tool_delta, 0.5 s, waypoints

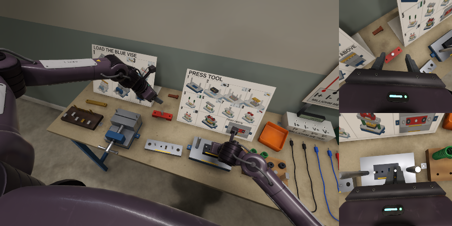R 238 687 308, 15 87 46, 95 0 -32, 7. L -61 574 534, 47 84 28, 52 0 -85, 57. Base. Camera 1617, 0 80 61, 100 0 0

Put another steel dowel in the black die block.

R495499510500500500493 L500500500 B500500500
